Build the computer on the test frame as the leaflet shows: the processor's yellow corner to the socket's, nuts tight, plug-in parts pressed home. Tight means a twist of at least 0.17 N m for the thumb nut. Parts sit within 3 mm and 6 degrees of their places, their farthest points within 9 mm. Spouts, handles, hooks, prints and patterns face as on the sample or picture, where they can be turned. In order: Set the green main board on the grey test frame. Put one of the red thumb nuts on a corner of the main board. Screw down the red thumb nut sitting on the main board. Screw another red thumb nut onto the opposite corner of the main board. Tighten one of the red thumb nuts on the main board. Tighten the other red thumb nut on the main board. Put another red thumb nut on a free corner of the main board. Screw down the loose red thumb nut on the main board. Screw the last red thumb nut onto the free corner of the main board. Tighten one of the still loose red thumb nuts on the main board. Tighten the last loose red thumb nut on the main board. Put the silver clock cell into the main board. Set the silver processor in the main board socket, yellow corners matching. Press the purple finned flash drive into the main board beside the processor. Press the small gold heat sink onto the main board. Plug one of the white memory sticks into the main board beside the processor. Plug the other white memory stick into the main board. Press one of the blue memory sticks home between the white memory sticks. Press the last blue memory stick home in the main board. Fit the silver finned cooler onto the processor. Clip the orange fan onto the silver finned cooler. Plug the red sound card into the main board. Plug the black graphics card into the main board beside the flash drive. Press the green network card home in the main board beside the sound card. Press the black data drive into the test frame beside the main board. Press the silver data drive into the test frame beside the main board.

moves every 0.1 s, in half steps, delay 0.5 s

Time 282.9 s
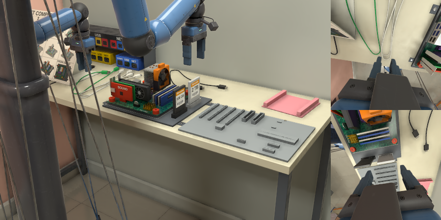C524 R524618623500600500557500582080e479580560 L416638662500600500582500442026e373581595

done
